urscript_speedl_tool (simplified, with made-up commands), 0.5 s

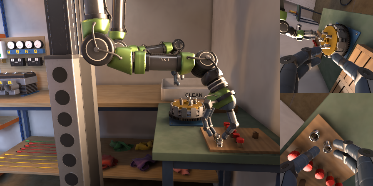R 252 275 634, -3 100 3, -69 -4 72, 26, tips 0 -22 145, 12 21 147, -12 21 147. L 196 152 1029, -2 48 -88, -14 87 48, 21, tips 0 20 145, 12 -18 146, -12 -18 146. Base. Camera 1167, -1 20 98, 100 3 0

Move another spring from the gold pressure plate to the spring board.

right: speedl(in_tool([-0.066, 0.083, -0.074, 0.00, 0.00, -0.05]), a=5)
right: rq_move(202)
right: set_thumb([0.000, 0.000, 0.000])
right: set_index([0.000, 0.000, 0.000])
right: set_middle([0.000, 0.000, 0.000])
left: speedl(in_tool([0.000, 0.000, 0.000, 0.00, 0.00, 0.00]), a=5)
left: rq_move(213)
left: set_thumb([0.000, 0.000, 0.000])
left: set_index([0.000, 0.000, 0.000])
left: set_middle([0.000, 0.000, 0.000])
set_base([0.000, 0.000, 0.000])
